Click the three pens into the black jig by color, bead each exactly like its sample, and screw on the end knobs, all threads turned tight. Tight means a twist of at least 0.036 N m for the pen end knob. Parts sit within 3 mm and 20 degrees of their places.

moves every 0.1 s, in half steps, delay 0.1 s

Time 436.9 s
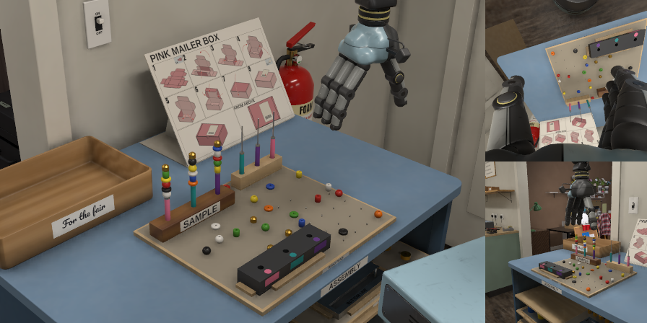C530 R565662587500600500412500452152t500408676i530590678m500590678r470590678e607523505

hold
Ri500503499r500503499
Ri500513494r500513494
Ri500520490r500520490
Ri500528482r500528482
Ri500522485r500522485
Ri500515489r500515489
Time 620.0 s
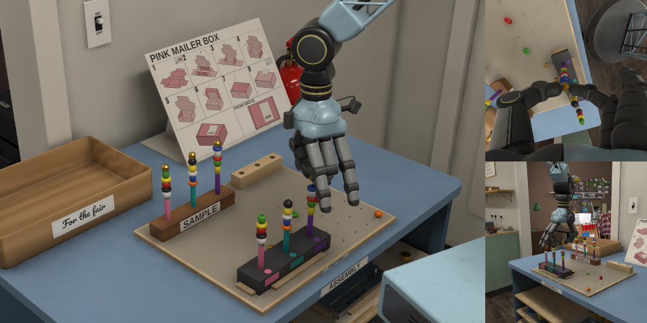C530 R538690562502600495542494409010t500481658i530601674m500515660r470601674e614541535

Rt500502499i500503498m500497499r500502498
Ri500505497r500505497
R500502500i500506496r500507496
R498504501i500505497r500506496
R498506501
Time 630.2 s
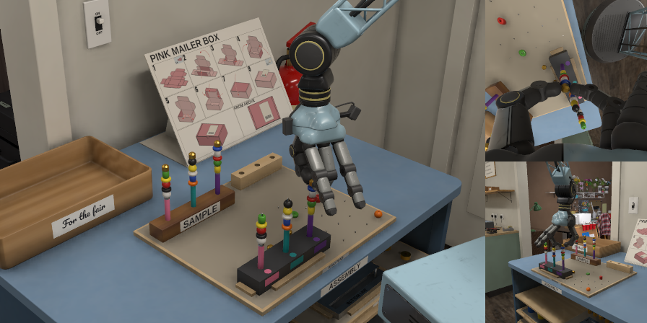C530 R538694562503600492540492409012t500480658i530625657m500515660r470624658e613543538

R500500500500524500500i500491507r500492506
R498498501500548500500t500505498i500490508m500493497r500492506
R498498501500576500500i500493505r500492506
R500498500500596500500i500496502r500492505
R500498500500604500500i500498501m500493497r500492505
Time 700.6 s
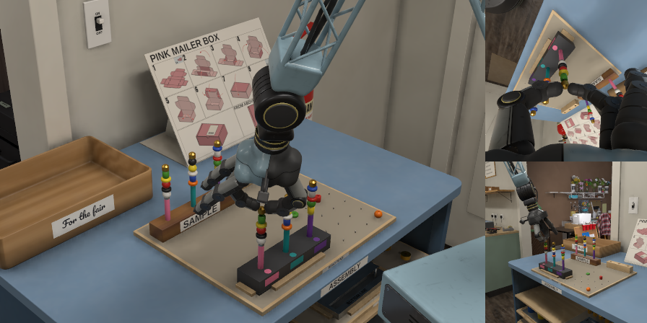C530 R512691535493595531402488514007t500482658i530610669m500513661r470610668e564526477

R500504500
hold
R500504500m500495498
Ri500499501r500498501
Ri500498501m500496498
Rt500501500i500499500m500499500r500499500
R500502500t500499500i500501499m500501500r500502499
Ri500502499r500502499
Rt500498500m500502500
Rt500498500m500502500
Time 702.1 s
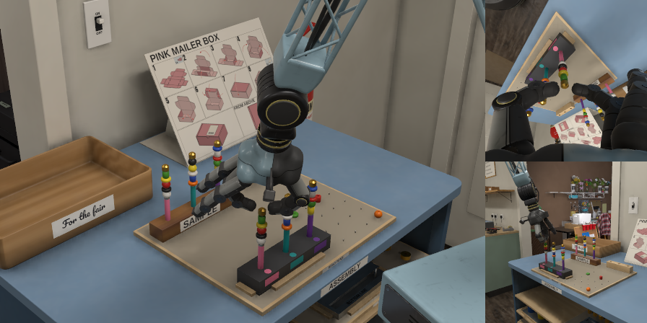C530 R512692535490596527401488503022t500476658i530615665m500521661r470616664e566526480

R500496500490466499500t500501500i500507495r500506495e539496549
R501496502490460499500r500503497e536498546
R501496502492456498500i500502498
R499496503492456498500r500504496e534502547
R499498503491458496500i500502498e530506545
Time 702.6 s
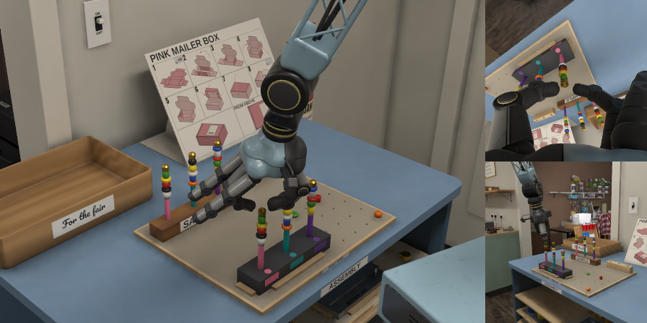C530 R512691535485598515405490470022t500476658i530623659m500522660r470621661e575525491

R500500500491454496500i500504496e526508545
R500502500490448494500r500503497
R501502502491444492500
R501504502491440492500
R500502500491424489500r500503497e513524559
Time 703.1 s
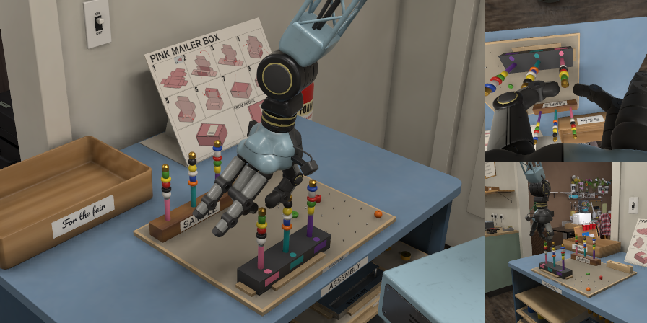C530 R512691535487599501427491432022t500476658i530622659m500522660r470620661e582527504

R500502500491404484500
R500500500495392487500r500503497
R501502502497390495500r500503497
R503504501499392498500r500503497
R502510499500394500500r500506494
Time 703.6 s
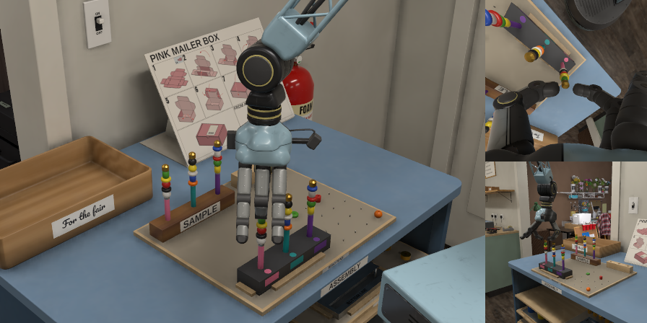C530 R512691535500600491506491401022t500476658i530622659m500522660r470618663e585534519

R500514500500408500500
R500516500500426500500
R502510499500456500500
hold
hold
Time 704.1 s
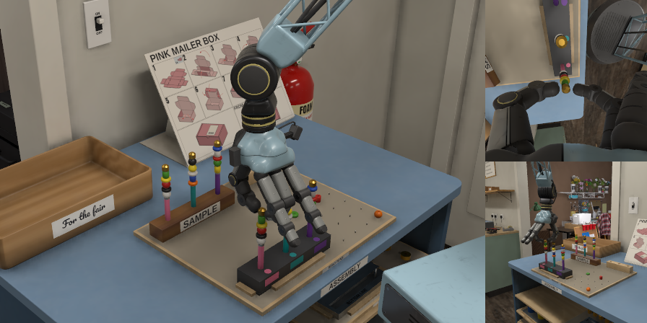C530 R513694535506600494565491424022t500477658i530622659m500522660r470619662e587539528

hold
Rt500501500i500503497m500499500
Rt500505500m500495500
R499500498
Rm500495500
Rt500503500m500495500
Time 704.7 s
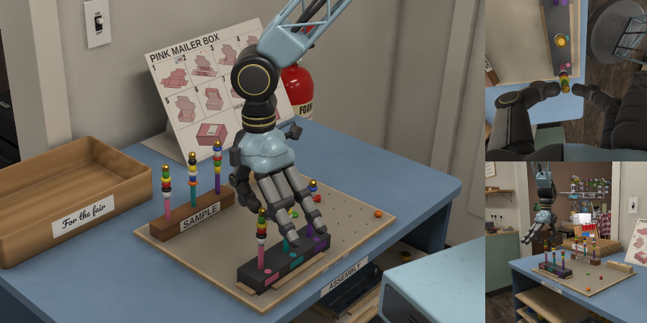C530 R513694535506600494564492424016t500479658i530621660m500519660r470619662e586539528

Rt500498500m500495500
Rt500499500m500499500
Rt500501499i500502498m500497498r500504496
Rt500504498i500497502m500495497r500499500
Ri500494505m500494496r500496503
R500500500500502500500t500505498i500493506m500493497r500495504
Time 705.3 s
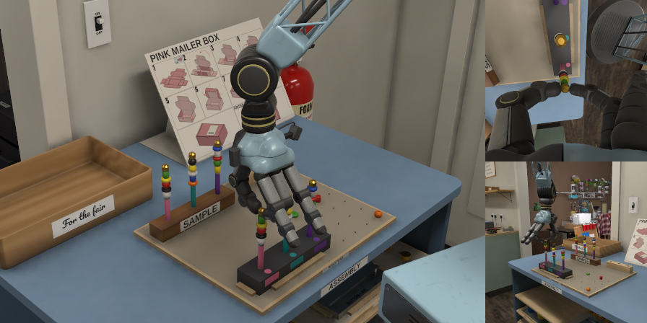C530 R513694535506600494564492424011t500480658i530619662m500515660r470617663e586539528

R500500500500522500500i500495504r500496503e495494487
R500498500500550500500i500495503r500498502
R500498500500578500500r500498501
R498500501500594500500t500505498i500497502m500493497r500498501
R498500501500604500500
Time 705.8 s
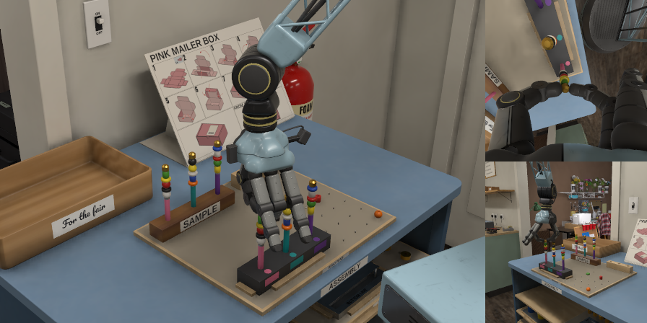C530 R512694534503600492536492407010t500481657i530607671m500515660r470609669e585538524

R498498501500606500500
R500500500500606500500
R500500500500606500500
R498500501500606500500
R498500501502606499500
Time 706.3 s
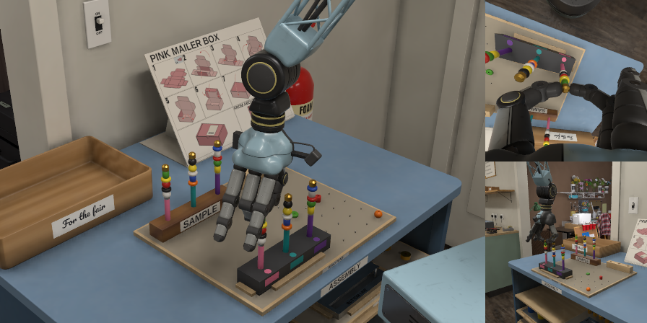C530 R512694535495600492446491416010t500482657i530605672m500515660r470603673e581533514

R500500500502604499500
R500500500500600500500
R501500502500598500500
R501500502500598500500
R500500500500596500500
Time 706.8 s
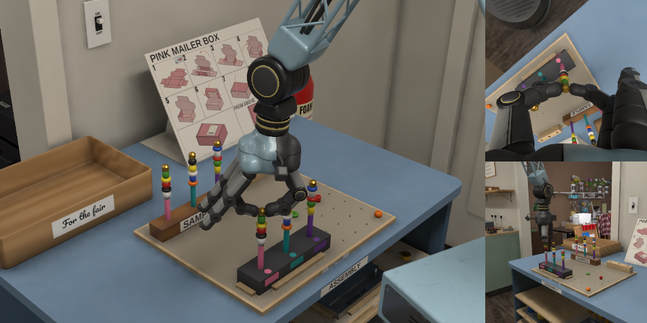C530 R512694535491600499401491493010t500482657i530605672m500515660r470603673e574529502

R500500500500596500500
R501500502502596499500e456500442
R500500500501596497500
R500500500500598500500
R501500502500598500500
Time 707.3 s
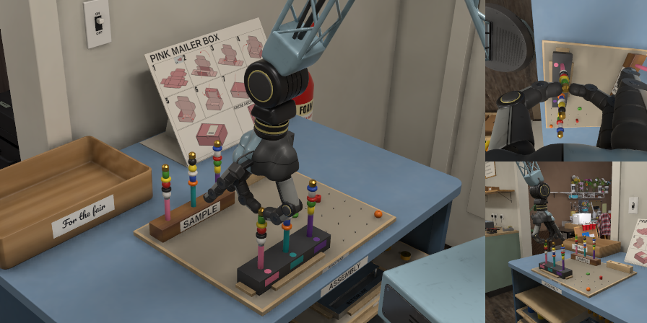C530 R512694535493600505424492565010t500482657i530605672m500515660r470603673e565529488

R503500501502596499500
R502500499502598499500
R502502499500600500500
R503502501500602500500
R502500499499604498500
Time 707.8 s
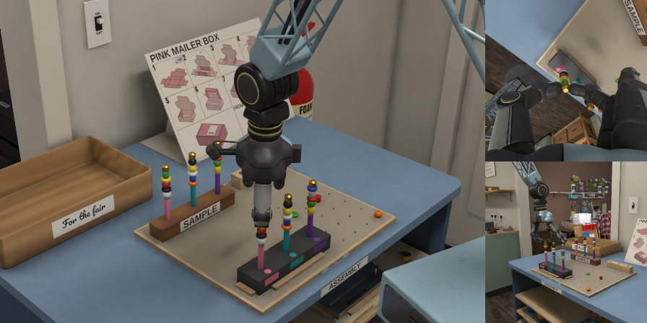C530 R513694535500600508503492600010t500482657i530605672m500515660r470603673e555531476

R500500500499606498500e449526451
R500502500500606500500
R502502499502604499500
R502500499501604497500
R500500500499606498500
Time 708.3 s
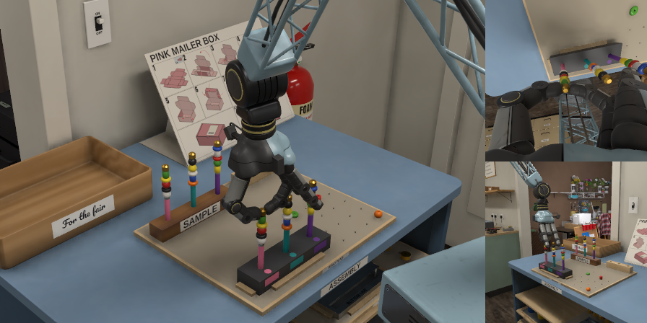C530 R513694535507600504588492547009t500482657i530605672m500515660r470603673e543537465

R500500500500604500500
R502500499500590500500m500492496r500504497
R502500499500572500500
R500500500500542500500
hold
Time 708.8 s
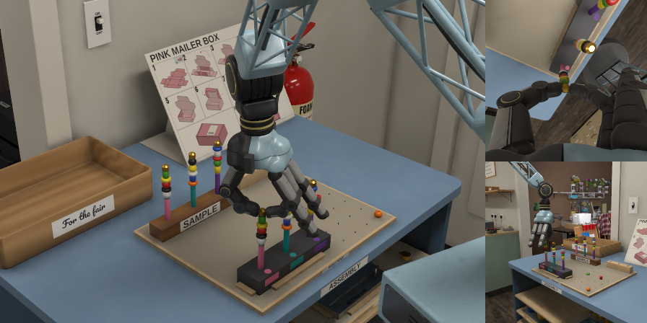C530 R513694534508600497595491471009t500482657i530605672m500514660r470603674e534544458

hold
hold
hold
Rt500502499i500501499m500495498r500504498
R501498502t500501500i500501500m500499500r500501500
Rt500499500m500501500
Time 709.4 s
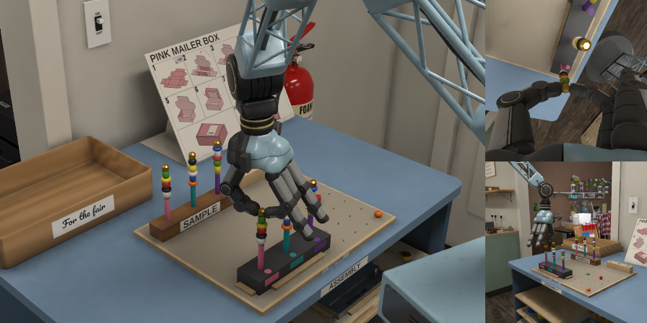C530 R513694534508600496591491460009t500482657i530605672m500515660r470601674e534544458

R500498500500496500500i500502499
R502496499500476500500t500499499m500501499
R502490499500448500500t500499499i500499501
R503486501500422500500t500495499i500503498m500505499r500506497
R501486502500404500500t500494500i500510493r500509495
